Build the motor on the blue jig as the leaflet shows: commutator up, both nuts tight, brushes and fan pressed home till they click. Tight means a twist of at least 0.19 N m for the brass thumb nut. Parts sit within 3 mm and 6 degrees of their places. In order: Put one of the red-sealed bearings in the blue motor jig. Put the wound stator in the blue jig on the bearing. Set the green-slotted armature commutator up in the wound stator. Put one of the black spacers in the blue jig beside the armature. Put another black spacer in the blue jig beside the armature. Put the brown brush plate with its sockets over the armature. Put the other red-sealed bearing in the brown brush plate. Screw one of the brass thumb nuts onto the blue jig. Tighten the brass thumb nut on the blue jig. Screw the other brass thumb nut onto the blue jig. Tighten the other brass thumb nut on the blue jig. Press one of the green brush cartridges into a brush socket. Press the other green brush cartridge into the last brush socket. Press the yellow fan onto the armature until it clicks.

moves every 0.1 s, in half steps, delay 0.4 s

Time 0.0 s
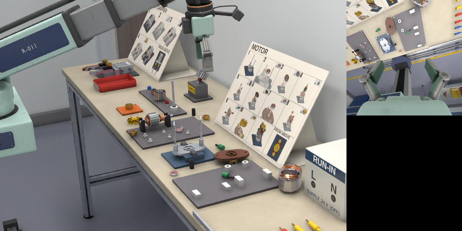C521 R515608607505600506510505401096e489560608

hold
B500498500
B500493500
B500485500
B500478500
B500471500
B500464501
B500458501
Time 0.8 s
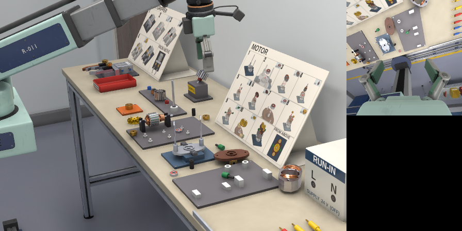C521 R515608606505600505510505401096e490560607

B500453500
B500448500
B500443501
B500438501
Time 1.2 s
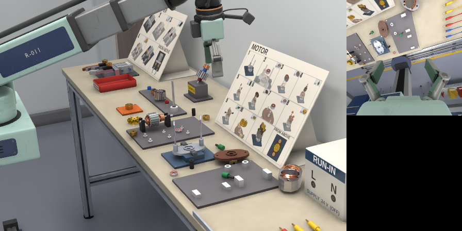C521 R521608593505600505510505401096e494560596

B500435500
B500433500
B500431501
B500429501
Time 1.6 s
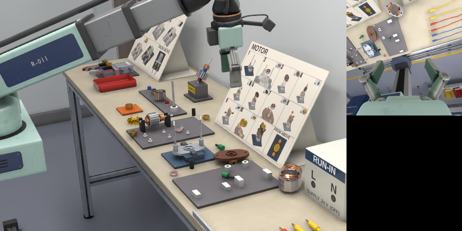C521 R530608571505600506510505401096e503560575

B500429501
B500429500
B499430500
B499432501
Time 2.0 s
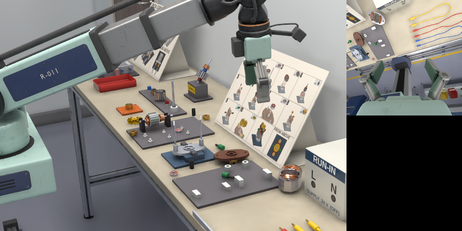C521 R541608544505600506511505401096e514560548

B500435501
B500438500
B500442500
B500447501
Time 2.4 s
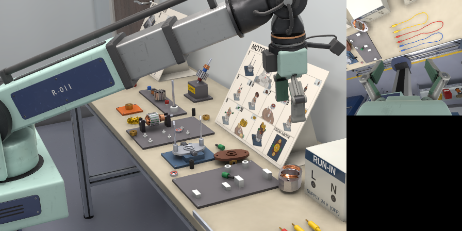C521 R553608515505600506511505401096e526560519

B499452501
B499457500
B500463500
B500469500
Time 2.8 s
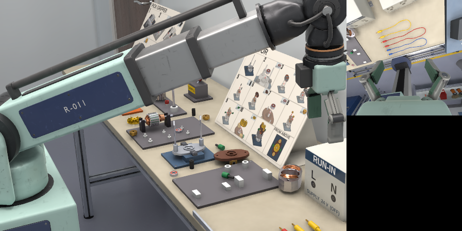C521 R564608490504600506511505401096e537560494

B500476500
B500483500
B500491501
hold
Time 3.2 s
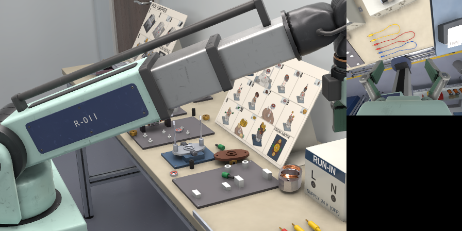C521 R571608474504600506511505401096e544560476

hold
hold
hold
R493504521500496498460
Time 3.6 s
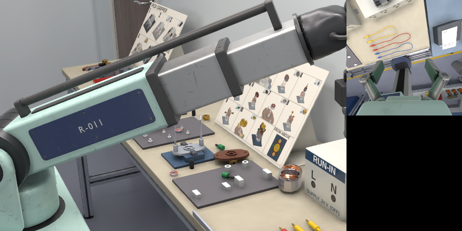C521 R573608468504600506511505401096e547560469

R484506546501490496460
R472512582501482492460
R463514607503478490460
R455518625502474486469
R452518633504470485500
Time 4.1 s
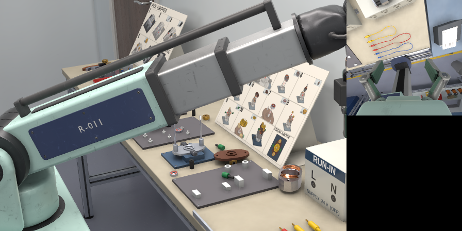C521 R573608469505600506511505401096e547560470

R451520637506468483500
R451520639508466483500
R451520639508466483500
R451518639508466483500
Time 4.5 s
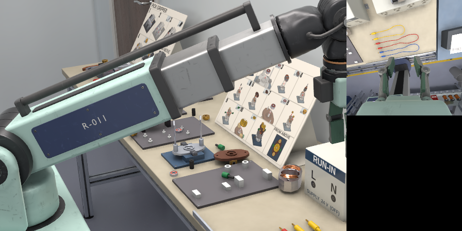C521 R568610484509599507522505403043e539563482

R451518639510466483500
R451518639510466483500
R451520639512464484500
R451520639512464484500
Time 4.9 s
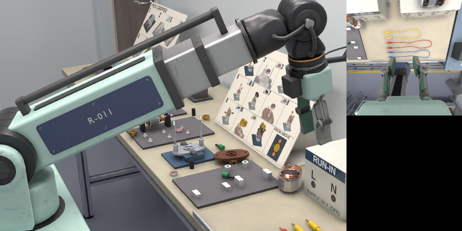C521 R560613506517598512540505408043e527567497

R451518639514464484500
R451518639514464484500
R451518639514464486500
R451518641515466488500
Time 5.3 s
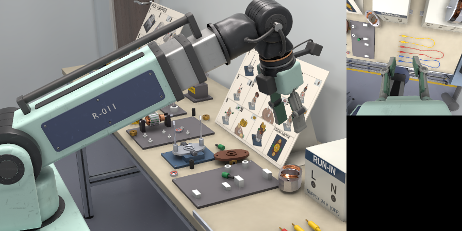C521 R552616528523595520557504418043e517571511

R451518641515466488500
R449518642515466488500
R449520640515468488500
R451518639517468490500
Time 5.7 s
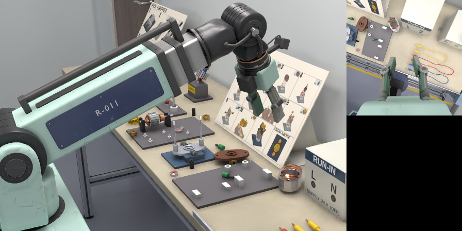C521 R545619550525592531572503431043e508575524

R451518639517470490500
R451518641517470492500
R449518642515470492500
R449518642515472492500
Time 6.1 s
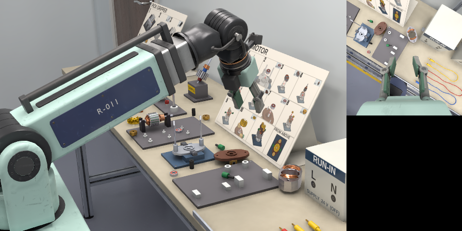C521 R537622573525587542584503446043e502580537

R451518639515474492500
R451518639515474492500
R451520639515476494500
R451520641515478494500
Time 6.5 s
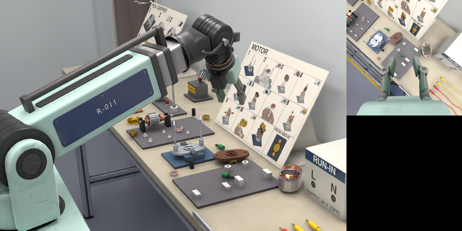C521 R529625595521582553592502460043e498584550

R451520641515478494500
R451518639515480494500
R451518639516480496500
R451518639514482496500
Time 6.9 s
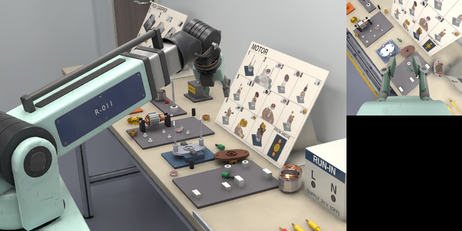C521 R521628617517577562597500474043e494589564

R451520641514482496500
R451520641514484496500
R451522637512484497500
R454524631512486497500
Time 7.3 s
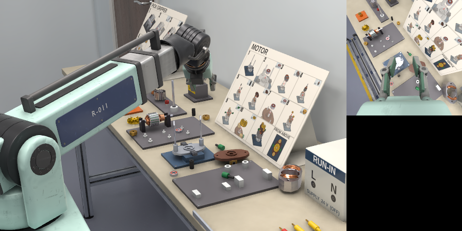C521 R513631639512571569599499485043e491594580

R457532620510488499500
R462542610506490499500
R467558593504492501500
R474574578500494502500
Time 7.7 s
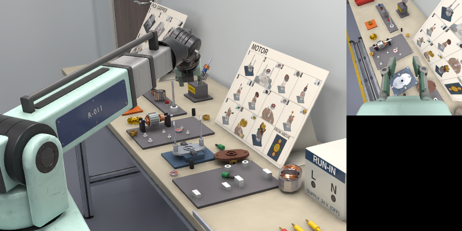C521 R505634661506566575600497494043e488599598

R479592559498496502500
R485604542496498502500
R489616526494500503500
R494620513495500505500
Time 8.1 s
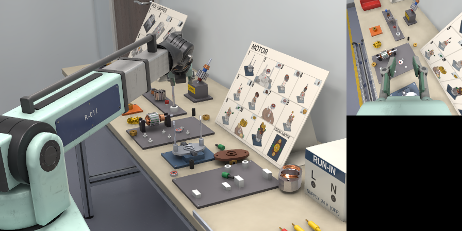C521 R499640679502563578600496500043e486605613

R497606504495500505500
R500582500494500503500
R500552500
hold
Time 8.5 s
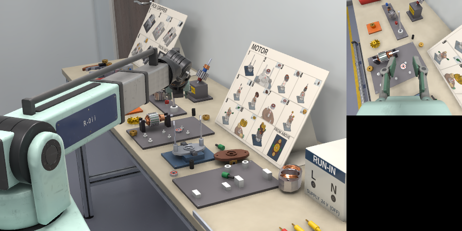C521 R496656688500564577600498502043e485618621

R500512500
hold
hold
hold
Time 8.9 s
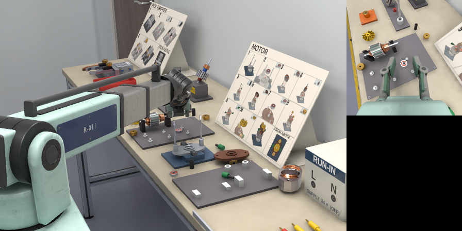C521 R495671688499566575600500502043e485630623

hold
R499518504
R497534508500502500500
R496546513
R496548513
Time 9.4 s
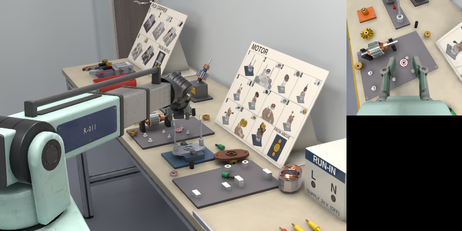C521 R495672688499566575600500502043e485631623

R497542510
R499534508
R499522506
hold
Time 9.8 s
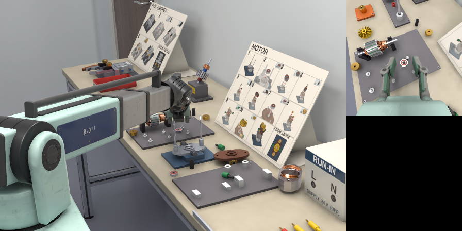C521 R495676689499566575600500501043e485634625

hold
hold
hold
R500500500500500500460
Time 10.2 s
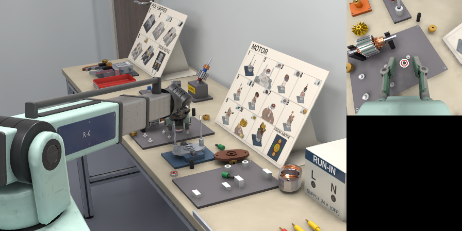C521 R495682691500566575600500501043e484639626

R500500500500500500460
R500500500500500500460
R500500500500500500469
hold
hold
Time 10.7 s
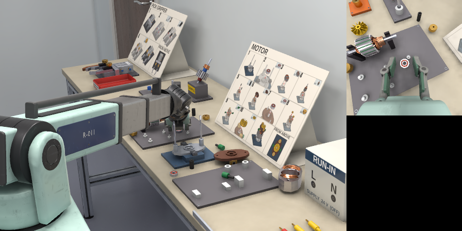C521 R495683691500566575600500501039e484640626

R500490500
R500474500
R500448498500498500500
R501424496
R502408488500494500500
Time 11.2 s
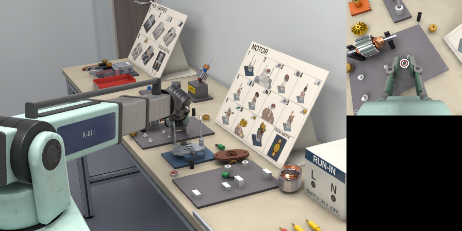C521 R494683691500566575600500501022e484640626

R505400475500494500500
R507404461500492500500
R507416447500492500500
R510434432500490500500
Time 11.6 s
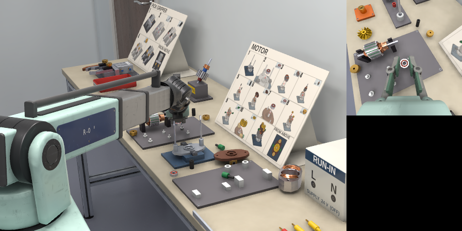C521 R495674691499566575600500502022e485634626

R512452418500490502500
R518468401500490502500
R518482387500490502500
R519498381500488500500
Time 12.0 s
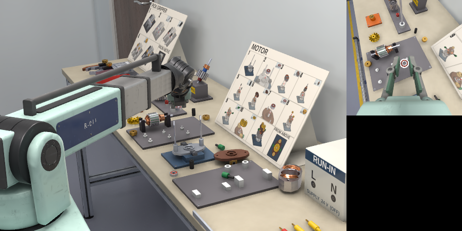C521 R496659684496567574600500506022e486621621

R517512383500488500500
R517528393500490500500
R514542407500490500500
R512560424500492500500
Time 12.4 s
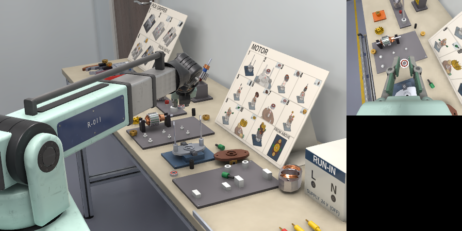C521 R498654669491566574599500511022e490615607

R509576442500492500500
R507580459500494500500
R503572475
R502554488
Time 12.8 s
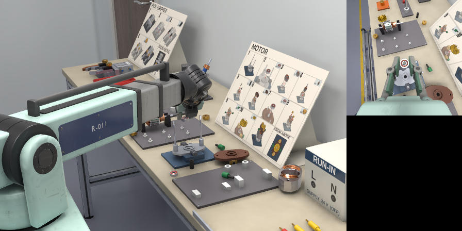C521 R501659652487566574598500517022e493618591

R501534494
hold
hold
hold
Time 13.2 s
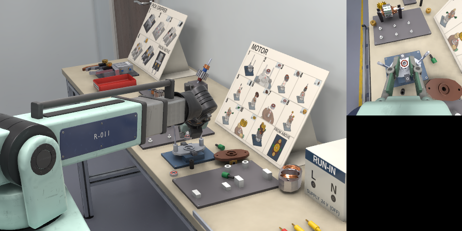C521 R502671645485566574598500520022e495628584

R500502500
hold
hold
hold
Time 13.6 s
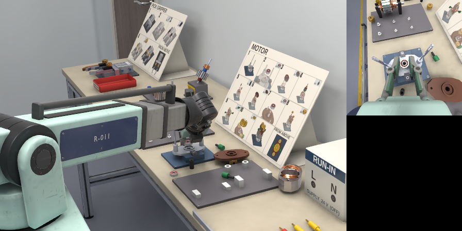C521 R502674645485566574598500520022e495631584

R500504500500498498500
R500508500
R500512500
R500514500500500498500
R500514500
R500512500
hold
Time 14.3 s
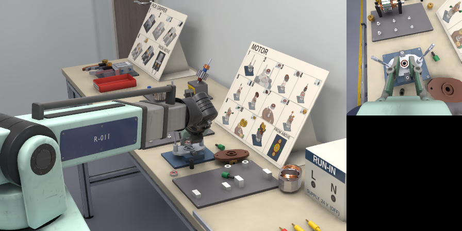C521 R502674645484566573598500521022e496632584

hold
hold
R500502500500500500511
hold
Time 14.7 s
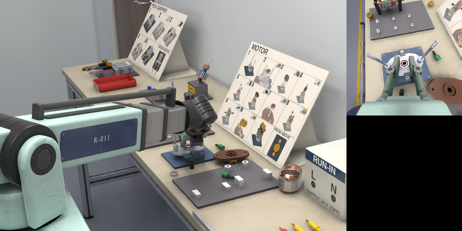C521 R502677645485566573598499521022e495634584

hold
hold
R500496500
R501480496
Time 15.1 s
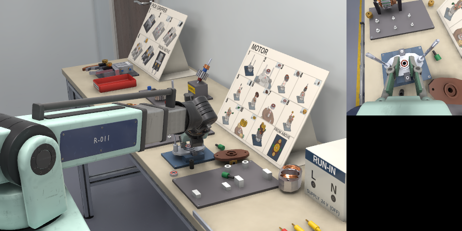C521 R502677645485566573598499521027e495634584

R505464489
R516458482500490498500
R527462474499480494500
R540474469499468492500
R550482465501460490500
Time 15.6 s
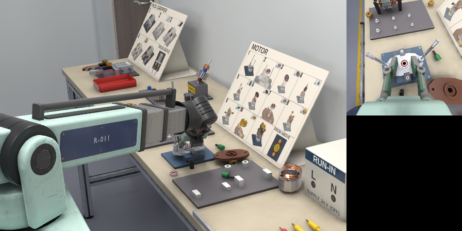C521 R502676645485566573598499521034e495633584

R552488465500454488500
R550494465500452486500
R546496466500452486500
R544498468498452486500
